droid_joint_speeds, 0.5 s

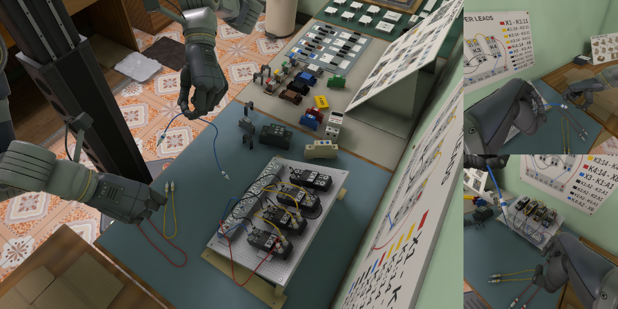R joints 78 21 -68 122 48 -91 5, 400 -173 159, -9 35 -93, 97 26 1, 10, tips 17 30 106, 17 64 108, 7 44 74, -10 40 66, -21 39 60. L joints 37 58 -68 121 55 -71 58, 410 -32 286, -11 -56 -83, -93 35 -12, 0, tips 18 -40 107, 19 -52 108, 6 -45 65, -10 -42 57, -22 -41 52. Torso joints 614. Base. Camera 746 -315 734, -37 46 -80, 82 58 -5

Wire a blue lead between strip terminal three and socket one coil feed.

[-0.06, -0.33, -0.29, 0.00, -0.46, 0.15, 0.04, 0.90, 0.000, 0.000, 0.000, 0.000, 0.000, 0.000, 0.000, 0.000, 0.000, 0.000, 0.000, 0.000, 0.000, 0.000, 0.000, 0.02, 0.08, 0.30, 0.16, 0.19, -0.12, 0.32, 1.00, 0.000, 0.000, 0.000, 0.000, 0.000, 0.000, 0.000, 0.000, 0.000, 0.000, 0.000, 0.000, 0.000, 0.000, 0.000, 0.000, 0.000, 0.000, 0.000]
